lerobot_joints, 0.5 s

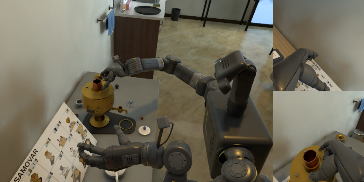R joints 94 52 -70 105 43 -83 120, 637 -264 289, 56 37 -74, 54 -84 -1, 51, tips 15 2 124, 15 91 125, 6 44 74, -10 41 64, -22 39 59. L joints 66 46 -8 135 41 -97 117, 492 242 465, 73 -64 -24, -66 -75 -1, 96, tips 15 12 123, 21 -106 124, 4 -106 125, -13 -107 122, -28 -104 102. Torso joints 196. Base. Camera 362 611 921, 8 -80 -60, -99 -14 6
{"right_j1.pos": 94.0, "right_j2.pos": 52.2, "right_j3.pos": -70.4, "right_j4.pos": 104.6, "right_j5.pos": 43.1, "right_j6.pos": -82.9, "right_j7.pos": 120.2, "right_grip.pos": 53, "right_thumb_x.pos": 15.5, "right_thumb_y.pos": 1.8, "right_thumb_z.pos": 124.3, "right_index_x.pos": 15.0, "right_index_y.pos": 91.1, "right_index_z.pos": 125.4, "right_middle_x.pos": 6.1, "right_middle_y.pos": 44.0, "right_middle_z.pos": 73.8, "right_ring_x.pos": -10.1, "right_ring_y.pos": 40.6, "right_ring_z.pos": 64.5, "right_little_x.pos": -21.7, "right_little_y.pos": 39.0, "right_little_z.pos": 58.7, "left_j1.pos": 66.3, "left_j2.pos": 45.6, "left_j3.pos": -7.8, "left_j4.pos": 135.4, "left_j5.pos": 40.7, "left_j6.pos": -96.8, "left_j7.pos": 116.7, "left_grip.pos": 100, "left_thumb_x.pos": 15.1, "left_thumb_y.pos": 12.0, "left_thumb_z.pos": 123.1, "left_index_x.pos": 21.1, "left_index_y.pos": -105.6, "left_index_z.pos": 124.2, "left_middle_x.pos": 4.0, "left_middle_y.pos": -106.2, "left_middle_z.pos": 125.3, "left_ring_x.pos": -12.6, "left_ring_y.pos": -106.9, "left_ring_z.pos": 121.5, "left_little_x.pos": -28.1, "left_little_y.pos": -104.4, "left_little_z.pos": 102.2, "t1.pos": 196.1, "forward.pos": 0.0, "left.pos": 0.0, "turn_left.pos": 0.0}

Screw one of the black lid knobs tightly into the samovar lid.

{"right_j1.pos": 97.0, "right_j2.pos": 56.2, "right_j3.pos": -66.8, "right_j4.pos": 108.4, "right_j5.pos": 48.2, "right_j6.pos": -86.9, "right_j7.pos": 117.2, "right_grip.pos": 53, "right_thumb_x.pos": 15.4, "right_thumb_y.pos": 1.9, "right_thumb_z.pos": 124.3, "right_index_x.pos": 15.1, "right_index_y.pos": 91.3, "right_index_z.pos": 124.9, "right_middle_x.pos": 6.1, "right_middle_y.pos": 43.8, "right_middle_z.pos": 73.2, "right_ring_x.pos": -10.1, "right_ring_y.pos": 40.4, "right_ring_z.pos": 65.1, "right_little_x.pos": -21.3, "right_little_y.pos": 39.3, "right_little_z.pos": 58.4, "left_j1.pos": 66.3, "left_j2.pos": 45.6, "left_j3.pos": -7.8, "left_j4.pos": 135.4, "left_j5.pos": 40.6, "left_j6.pos": -96.7, "left_j7.pos": 116.6, "left_grip.pos": 100, "left_thumb_x.pos": 15.0, "left_thumb_y.pos": 12.0, "left_thumb_z.pos": 123.1, "left_index_x.pos": 21.1, "left_index_y.pos": -105.6, "left_index_z.pos": 124.2, "left_middle_x.pos": 4.0, "left_middle_y.pos": -106.2, "left_middle_z.pos": 125.3, "left_ring_x.pos": -12.6, "left_ring_y.pos": -106.9, "left_ring_z.pos": 121.5, "left_little_x.pos": -28.1, "left_little_y.pos": -104.4, "left_little_z.pos": 102.2, "t1.pos": 196.2, "forward.pos": 0.1, "left.pos": -0.2, "turn_left.pos": 0.0}
